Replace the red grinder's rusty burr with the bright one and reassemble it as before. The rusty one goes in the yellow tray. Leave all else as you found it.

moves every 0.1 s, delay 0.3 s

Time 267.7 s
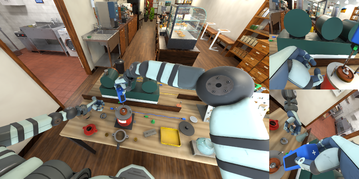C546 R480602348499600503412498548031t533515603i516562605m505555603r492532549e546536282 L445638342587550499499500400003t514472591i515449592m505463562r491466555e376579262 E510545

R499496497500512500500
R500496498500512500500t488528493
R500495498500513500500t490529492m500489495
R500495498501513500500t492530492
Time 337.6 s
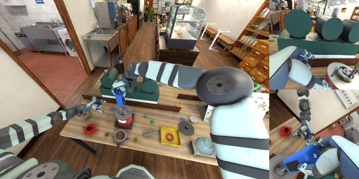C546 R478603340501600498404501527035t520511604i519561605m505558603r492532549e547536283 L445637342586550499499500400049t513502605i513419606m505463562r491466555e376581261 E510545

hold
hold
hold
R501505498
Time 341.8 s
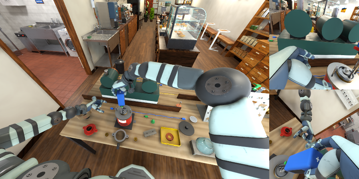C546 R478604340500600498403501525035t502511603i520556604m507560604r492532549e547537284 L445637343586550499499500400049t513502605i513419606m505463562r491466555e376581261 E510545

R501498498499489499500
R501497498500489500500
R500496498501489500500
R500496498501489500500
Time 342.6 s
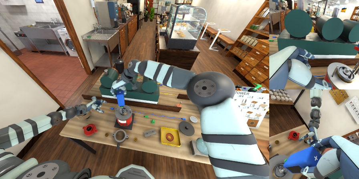C546 R478603339501600498400501498036t511510604i519558604m506559604r492532549e544541285 L445637342586550499499500400049t513502605i513419606m505463562r491466555e376581260 E510545

R501494498501489500500t502533491
R501498497500493500500t497533491
Rt495533491
Rt495534491
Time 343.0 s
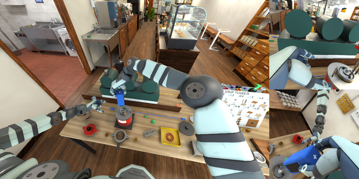C546 R477602339502600498402501482036t517510604i519559605m505558604r492532549e541545286 L445637342586550499499500400049t513502605i513419606m505463562r491466555e376581260 E510545

R501498498500500500500t497534490
Rt500533490
hold
hold
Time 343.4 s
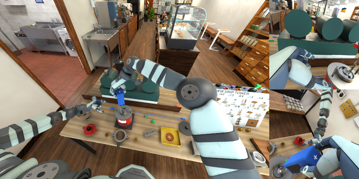C546 R477602339502600498403501475036t511511604i519559605m505559604r492532549e540547287 L445637342586550499499500400049t513502605i513419606m505463562r491466555e376581260 E510545

hold
R501495498
R501490498
R502484500500501500500
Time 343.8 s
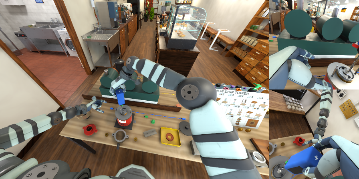C546 R477602339502600498403501475036t507511604i519559605m505560604r492532549e540547287 L445637342587550499499500400049t513502605i513419606m505463562r491466555e376581260 E510545

R502482501500504500500
R503486504500510500500
R503492506500515500500
R503496509500518500500
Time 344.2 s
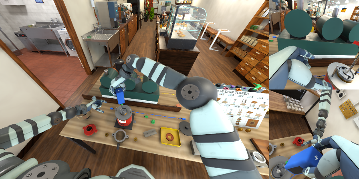C546 R477599340502600498403501476036t507511604i519559605m505560604r492532549e539546287 L445637342586550499499500400049t513502605i513419606m505463562r491466555e376581260 E510545

R503498510500519500500
R504499510500519500500
R504499509501519500500
R503500508501517500500
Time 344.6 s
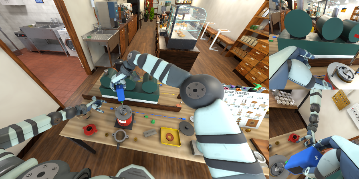C546 R478595343502600497400502494036t507511604i519559605m505560604r492532549e541543286 L445637342586550499499500400049t513502605i513419606m505463562r491466555e376581260 E510545

R502504506500513500500
R502508503500507500500
R501510500
R501506498
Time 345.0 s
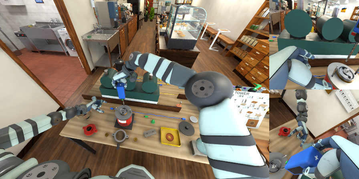C546 R479596348501600497402501521036t507511604i519559605m505560604r492532549e543540284 L445637342586550499499500400049t513502605i513419606m505463562r491466555e376581260 E510545

hold
R502498498
hold
hold
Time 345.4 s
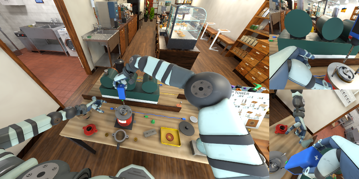C546 R479600349501600497404502527036t507511604i519559605m505560604r492532549e543541285 L445638342586550499499500400049t513502605i513419606m505463562r491466555e376581260 E510545

hold
R500498495
R499498493
R499497492
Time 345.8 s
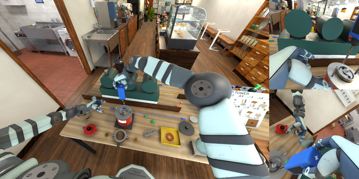C546 R479599349501600497404502527036t507511604i519559605m505560604r492532549e543541285 L445637342586550499499500400049t513502605i513419606m505463562r491466555e376581260 E510545

R500497492
hold
R501498497
hold
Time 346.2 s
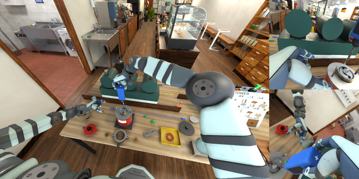C546 R479599347501600497404502527036t507511604i519559605m505560604r492532549e543540284 L445637342586550499499500400049t513502605i513419606m505463562r491466555e376581260 E510545

hold
hold
R501499498
R501503498
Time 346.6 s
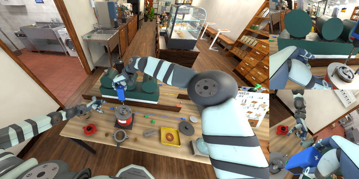C546 R478599347501600497404501527036t507511604i519559605m505560604r492532549e544539284 L445637342586550499499500400049t513502605i513419606m505463562r491466555e376581260 E510545

R501507499
R501509499
R501507499
R502506498
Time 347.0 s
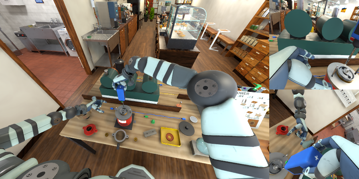C546 R478600347501600497404501527036t507511604i519559605m505560604r492532549e544540284 L445637342587550499499500400049t513502605i513419606m505463562r491466555e376581260 E510545

R502507497
R502506498
hold
R501505499
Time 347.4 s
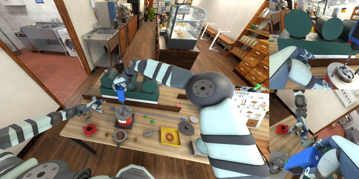C546 R478602347500600498404501527036t506511603i519559605m505560604r492532549e543541285 L445637342586550499499500400049t513502605i513419606m505463562r491466555e376581261 E510545

hold
R502505497
hold
hold
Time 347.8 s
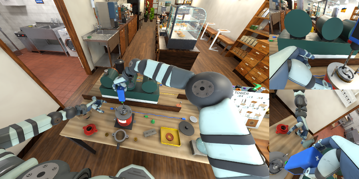C546 R478603348500600498404501527035t505511603i519558604m506560604r492532549e543541285 L445638342586550499499500400049t513502605i513419606m505463562r491466555e376581261 E510545

hold
hold
hold
R502505498
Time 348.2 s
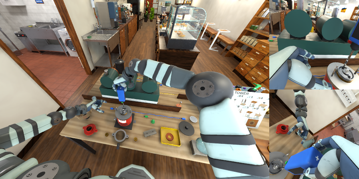C546 R478603347500600498404501527035t505511603i519558604m506560604r492532549e543541285 L445637342586550499499500400049t513502605i513419606m505463562r491466555e376581261 E510545

hold
hold
hold
R501505498
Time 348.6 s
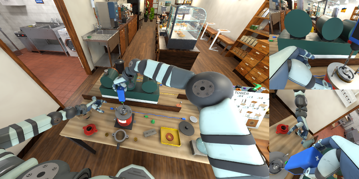C546 R478603347500600498404501527035t505511603i519558604m506560604r492532549e543541285 L445637342586550499499500400049t513502605i513419606m505463562r491466555e376581261 E510545

hold
hold
R502505498
hold
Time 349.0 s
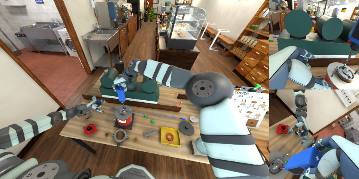C546 R478603347500600498404501527035t505511603i519558604m506560604r492532549e543541285 L445637342586550499499500400049t513502605i513419606m505463562r491466555e376581261 E510545

hold
R502506498
hold
R502505498
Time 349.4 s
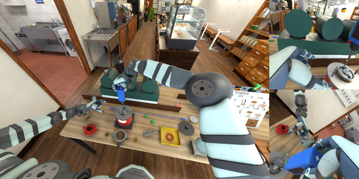C546 R478603347500600498404501527035t505511603i519558604m506560604r492532549e543541285 L445637342586550499499500400049t513502605i513419606m505463562r491466555e376581261 E510545

hold
hold
hold
R502505497
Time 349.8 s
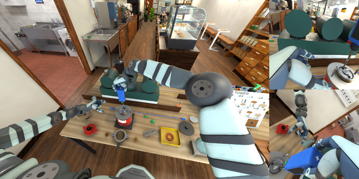C546 R478603348500600498404501527035t504511603i519558604m506560604r492532549e543541286 L445637342586550499499500400049t513502605i513419606m505463562r491466555e376581261 E510545

hold
hold
hold
hold
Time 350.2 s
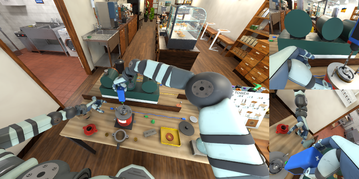C546 R478603347500600498404501527035t504511603i519558604m506560604r492532549e543541285 L445637342586550499499500400049t513502605i513419606m505463562r491466555e376581261 E510545

R502505498
hold
R502505498
hold
